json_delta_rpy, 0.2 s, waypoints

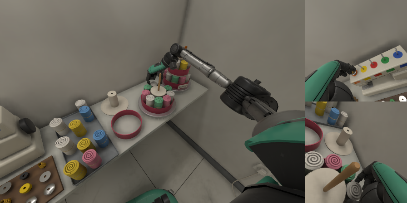R 623 -282 98, -1 -1 -100, 52 85 -2, 23, tips 15 19 124, 15 72 125, 7 44 69, -10 41 61, -21 40 56. L 353 418 340, 1 0 -100, -86 -51 -1, 96, tips 15 12 123, 21 -106 124, 4 -106 125, -13 -107 122, -28 -104 102. Base. Head -24 39. Camera 135 -35 511, 62 -32 -72, -40 -91 5

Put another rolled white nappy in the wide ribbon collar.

{"right": {"position": {"x": 0.2, "y": 0.0, "z": -1.9}, "grip": 0.21, "thumb": {"thumb_x": 0.0, "thumb_y": 1.5, "thumb_z": 0.0}, "index": {"index_x": 0.0, "index_y": -1.5, "index_z": 0.0}, "ring": {"ring_x": -0.1, "ring_y": 0.2, "ring_z": -0.3}, "little": {"little_x": 0.4, "little_y": 0.0, "little_z": 0.7}}, "left": {"position": {"x": -0.1, "y": 0.0, "z": 0.1}}}
